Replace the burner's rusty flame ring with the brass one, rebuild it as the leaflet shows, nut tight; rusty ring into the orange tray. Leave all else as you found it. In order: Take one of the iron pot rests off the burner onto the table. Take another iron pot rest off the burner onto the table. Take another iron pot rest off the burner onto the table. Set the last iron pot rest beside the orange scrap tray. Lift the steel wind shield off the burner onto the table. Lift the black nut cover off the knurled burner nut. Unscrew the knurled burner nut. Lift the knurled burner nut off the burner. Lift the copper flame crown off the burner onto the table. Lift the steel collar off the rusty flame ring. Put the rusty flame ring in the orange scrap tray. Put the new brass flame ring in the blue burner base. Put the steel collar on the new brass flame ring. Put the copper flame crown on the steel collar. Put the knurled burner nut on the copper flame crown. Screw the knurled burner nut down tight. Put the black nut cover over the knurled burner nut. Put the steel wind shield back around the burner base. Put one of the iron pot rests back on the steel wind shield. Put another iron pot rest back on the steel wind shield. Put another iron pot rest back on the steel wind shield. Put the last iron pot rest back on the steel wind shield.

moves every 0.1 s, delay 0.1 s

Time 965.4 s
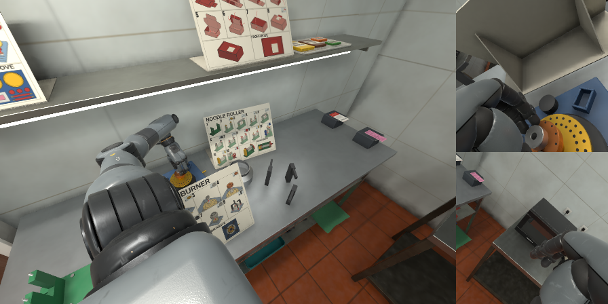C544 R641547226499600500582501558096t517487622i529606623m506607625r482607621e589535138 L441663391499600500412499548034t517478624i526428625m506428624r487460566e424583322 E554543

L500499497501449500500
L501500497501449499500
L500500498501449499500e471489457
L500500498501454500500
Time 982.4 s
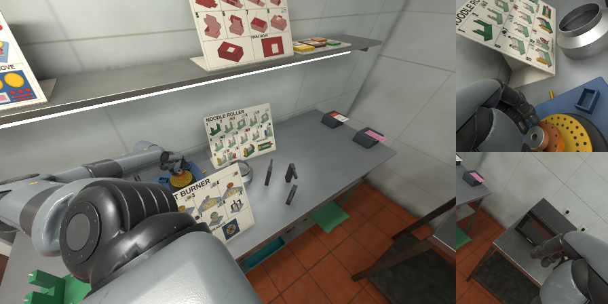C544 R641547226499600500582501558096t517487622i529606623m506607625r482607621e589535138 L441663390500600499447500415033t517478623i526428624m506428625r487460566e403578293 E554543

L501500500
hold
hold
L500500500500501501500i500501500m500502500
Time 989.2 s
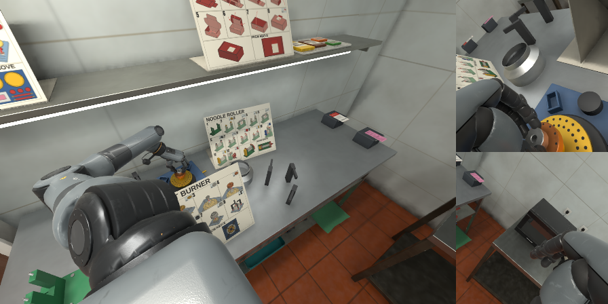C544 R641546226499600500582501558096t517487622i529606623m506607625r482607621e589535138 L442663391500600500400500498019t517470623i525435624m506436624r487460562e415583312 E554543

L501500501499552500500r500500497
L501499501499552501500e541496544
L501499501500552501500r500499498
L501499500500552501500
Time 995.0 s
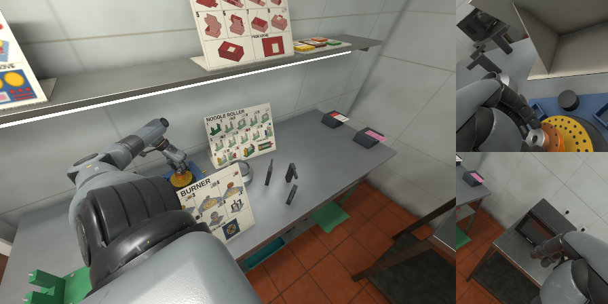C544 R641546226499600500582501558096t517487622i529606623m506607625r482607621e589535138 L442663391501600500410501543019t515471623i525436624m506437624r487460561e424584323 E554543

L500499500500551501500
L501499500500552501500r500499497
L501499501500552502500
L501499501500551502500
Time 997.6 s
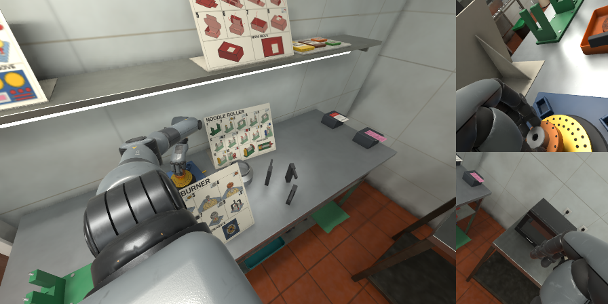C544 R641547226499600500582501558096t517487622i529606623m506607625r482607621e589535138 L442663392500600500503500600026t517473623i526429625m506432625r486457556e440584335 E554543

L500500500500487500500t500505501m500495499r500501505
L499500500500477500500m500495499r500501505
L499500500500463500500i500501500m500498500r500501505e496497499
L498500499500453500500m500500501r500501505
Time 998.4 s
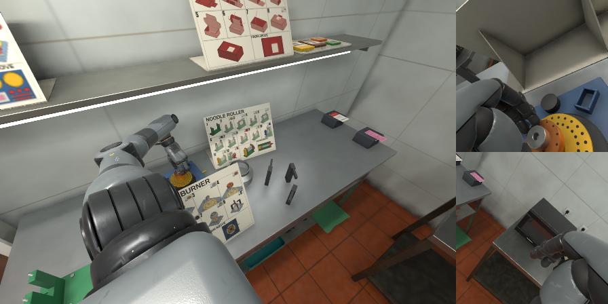C544 R641546226499600500582501558096t517487622i529606623m506607625r482607621e589535138 L442663392499600500410499544034t517478624i526428625m506428625r487459566e425583324 E554543

L499499498501449499500
L500499498501449500500
L500500498501449500500e467487455
L500500498502452500500
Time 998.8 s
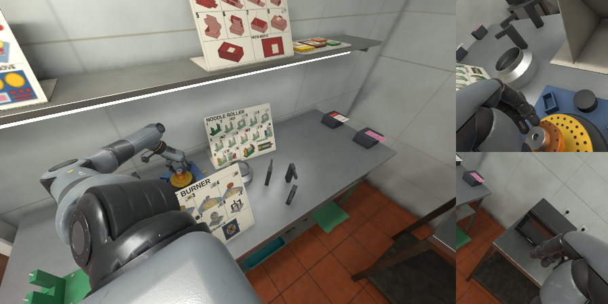C544 R641547226499600500582501558096t517487622i529606623m506607625r482607621e589535138 L441663391499600499405498468034t517478624i526428625m506428624r487459566e409579306 E554543

L501500498502461499500
L502500498502468499500
L501501498501471500500e491489485
L503501499501475500500e496508482
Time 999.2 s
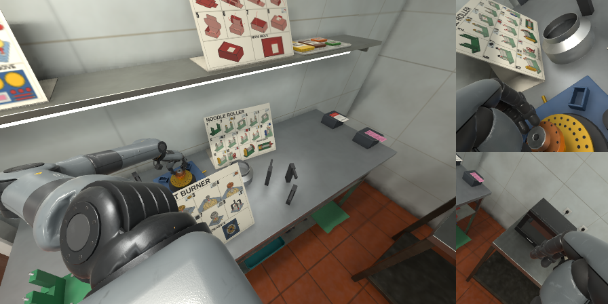C544 R641547226499600500582501558096t517487622i529606623m506607625r482607621e589535139 L441663391499600499435499424034t517478624i526428625m506428624r487459566e403572298 E554543

L503500500501481500500e500520480
L502500500501490500500
L501500500501497500500
hold
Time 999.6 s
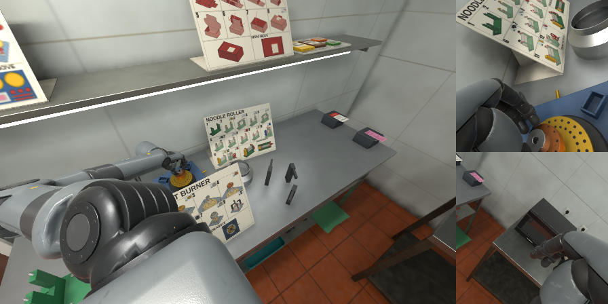C544 R641547226499600500582501558096t517487622i529606623m506607625r482607621e589535139 L442663391500600500450500413034t517478624i526428625m506428624r487459566e403578293 E554543

hold
L500500500
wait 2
L500500499
hold
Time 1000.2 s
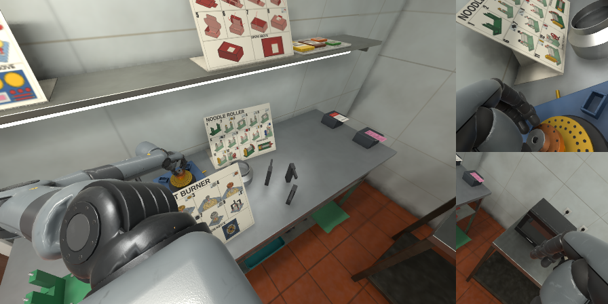C544 R641547226499600500582501558096t517487622i529606623m506607625r482607621e589535138 L442663391500600500450500413034t517478624i526428625m506428624r487459566e403578293 E554543

hold
hold
L500500500500501500500t500495500i500505500m500505500
L500500499500502500500
L500500499500503500500t500495500i500505500
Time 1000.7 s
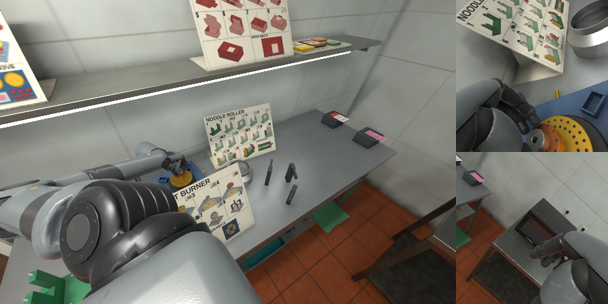C544 R641547226499600500582501558096t517487622i529606623m506607625r482607621e589535138 L442663390500600500448500414026t517474624i525432625m506432624r487459566e403577293 E554543

L500500500500505500500t500496500i500505500m500505500
L499500500500510500500t500496500i500501500m500505500e501497506
L499500500499516500500t500501500m500505500e503502506
L499501500499524500500t501485495i499509497m500506497r500500499
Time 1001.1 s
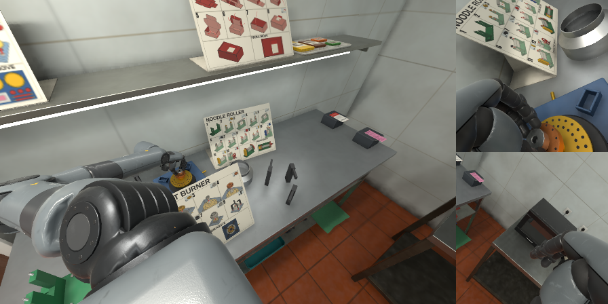C544 R641547226499600500582501558096t517487622i529606623m506607625r482607621e589535138 L441663391500600500433500426023t517473624i525432625m506436625r487459566e403577295 E554543

L500501500499531500500t503470488i499518494m500513494r500500497
L500500500499535500500t504467486i498520493m500514493
L500499500499543500500t504465484i498521492m500516492r500500497
L500499501500549500500t505462481i498523491m500518491r500500497
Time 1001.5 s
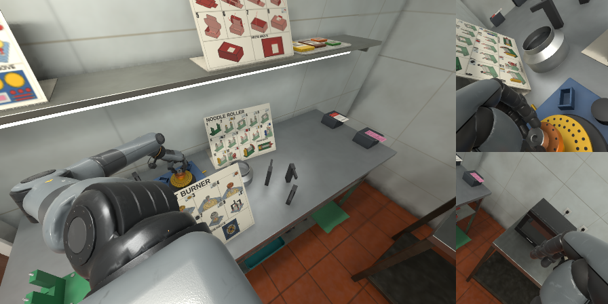C544 R641547226499600500582501558096t517487622i529606623m506607625r482607621e589535138 L441664391500600500406500467019t517470623i525434624m506436624r487459564e409581305 E554543

L501499501500551500500t506460480i498524491m500519490
L501499501499552500500r500500497
L501499501499552501500r500500497
L501499501499552501500
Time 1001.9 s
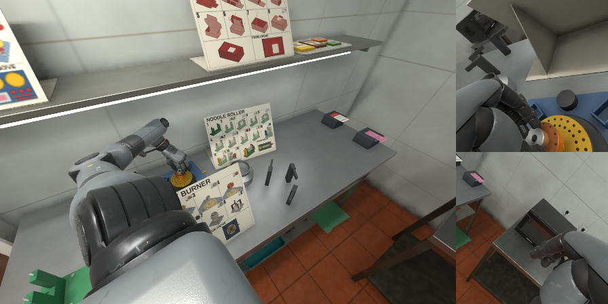C544 R641547226499600500582501558096t517487622i529606623m506607625r482607621e589535138 L442664391501600500415501552018t516470623i525435624m506436624r487459559e425584323 E554543

R501501499 L501499500500552501500r500499497
L501499500500552501500
L502498500500552502500
L502498500500550502500
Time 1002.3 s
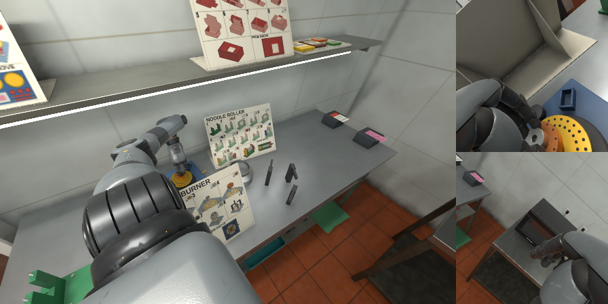C544 R641547226499600500582501558096t517487622i529606623m506607625r482607621e589535138 L442664391501600500468500595018t516470623i525435625m506436624r487458557e439584334 E554543

L502498500500538501500r500499499
L502498500500524501500e498496501
L501498499500512501500
L501498499
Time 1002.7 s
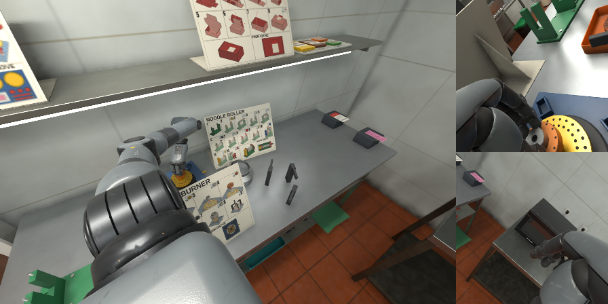C544 R641546226499600500582501558096t517487622i529606623m506607625r482607621e589535138 L442663391501600499508501600018t516470623i525434625m506436624r486457556e440583335 E554543

L501498499501501501500
hold
hold
L501499501t505469487i499518494m500515493
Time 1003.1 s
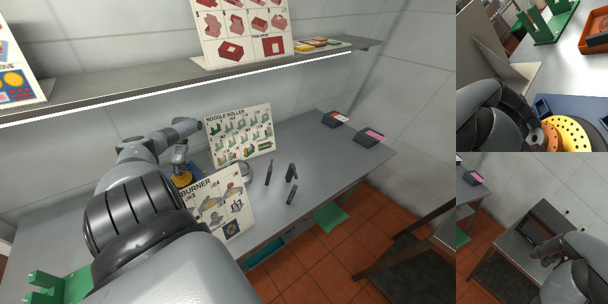C544 R641546226499600500582501558096t517487622i529606623m506607625r482607621e589535138 L442663391500600500508500600018t516470623i525434625m506436624r486457556e439583334 E554543

Lt501489497i499506498m500505498
L501499501501498501500t500501500i500499500m500499500
L501499502501497501500t500501500i500499500
L501499502501496500500t500502500i500499500m500498500
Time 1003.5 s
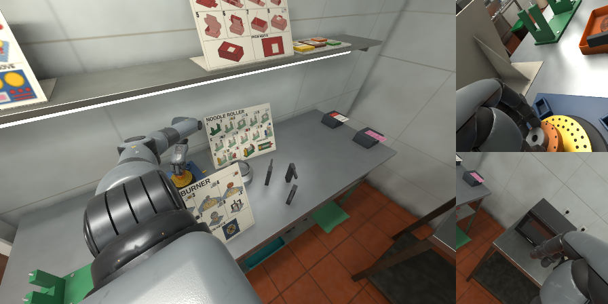C544 R641547226499600500582501558096t517487622i529606623m506607625r482607621e589535138 L442663392500600500505500600023t517471623i526431625m506434625r486457556e440583335 E554543

L500500501501494500500t500502500i500499500m500498500
L500500501500489501500t500507500i500496500m500495500r500501502
L499500500500482501500i500496499m500494500r500501505
L499501500501469500500i500496499m500496500r500503506
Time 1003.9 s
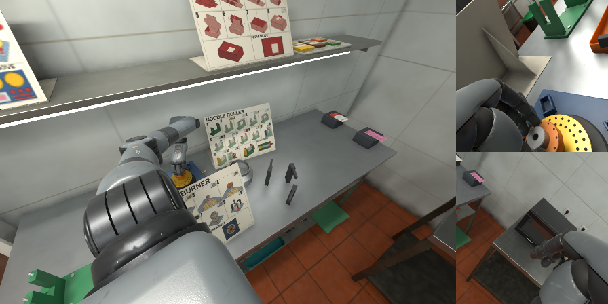C544 R641547226499600500582501558096t517487622i529606623m506607625r482607621e589535138 L442663392500600500488500599032t516477623i526428625m506430624r487458558e441584336 E554543

L497501499501456500500i500500499m500499500r500502506
R499499500 L496500499500450500500i500502500r500501505
L496500499500449500500r500500504
L498500498501449500500e457496469
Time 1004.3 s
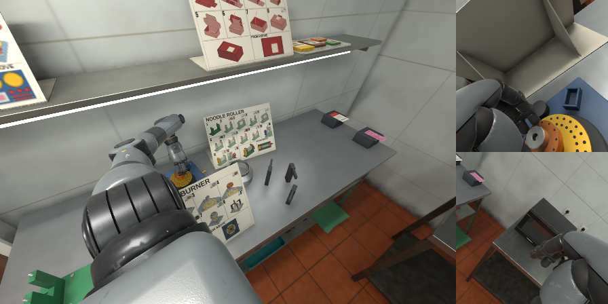C544 R641547226499600500582501558096t517487622i529606623m506607625r482607621e589535138 L441663391499600499426500567034t516478623i526428624m506428624r487460565e432584330 E554543

L499499498501448500500
R500500499 L500499498501449500500r500500501
L500499498502449499500
L500499498502449499500e465490454
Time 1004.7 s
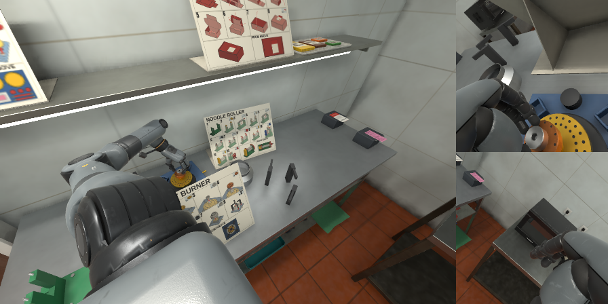C544 R641547226499600500582501558096t517487622i529606623m506607625r482607621e589535138 L441663391499600499400499495034t516478623i526429624m506429624r487460567e414582312 E554543

L500500497501450500500
L501500498501457500500
L502500498502465500500
L502501498502469500500e490488485
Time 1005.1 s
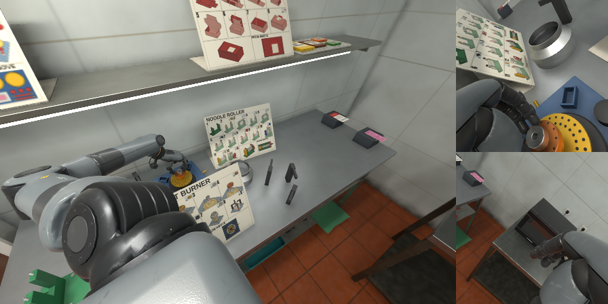C544 R641547226499600500582501558096t517487622i529606623m506607625r482607621e589535139 L441663391499600499425499434034t516478623i526428624m506429624r487460567e404574300 E554543

L502501499501473499500e495505481
L503500500501478499500e500521479
L503500500501487500500
hold
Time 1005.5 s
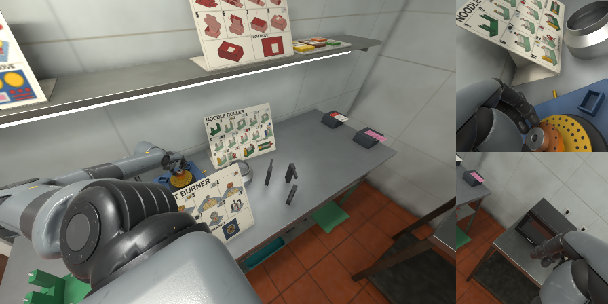C544 R641546226499600500582501558096t517487622i529606623m506607625r482607621e589535139 L442663390500600499450500414034t516478623i526429624m506429624r487460567e403579292 E554543

hold
hold
L500500500
hold
Lt500497500i500503500m500504500
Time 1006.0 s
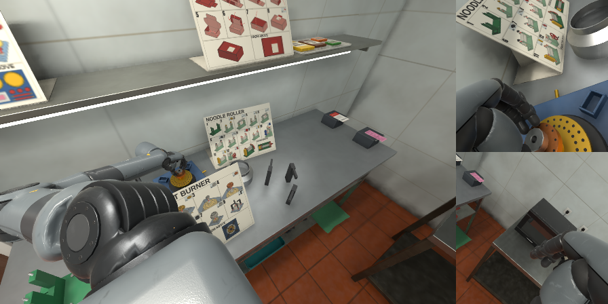C544 R641546226499600500582501558096t517487622i529606623m506607625r482607621e589535139 L442663390500600500450500413034t516478623i526429624m506429624r487460567e403579292 E554543

L500500500500501500500t500496500i500504500m500505500
L500500501500502500500i500504500m500505500
R500500500 L500500501500503500500t500497500i500504500m500505500
L500500500500506500500t500497500i500504500m500505500
